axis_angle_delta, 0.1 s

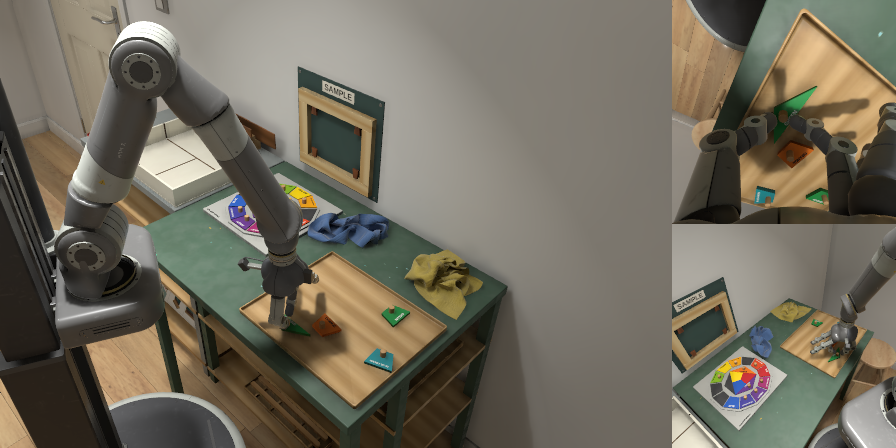R 423 -82 46, 1 2 -100, 60 80 2, 16, tips 0 -22 175, 30 122 159, 0 18 177, -30 123 159. Camera 187 -997 1009, 29 75 -60, 94 -35 2

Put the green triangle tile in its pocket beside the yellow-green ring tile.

position: 0.0 0.0 -0.6; rotation: 0.05 -0.96 0.26 0.1; gripper: 1.5; thumb: 0.0 -0.1 0.1; index: 0.0 0.3 -0.2; middle: 0.0 0.2 0.1; ring: 0.0 0.2 -0.2
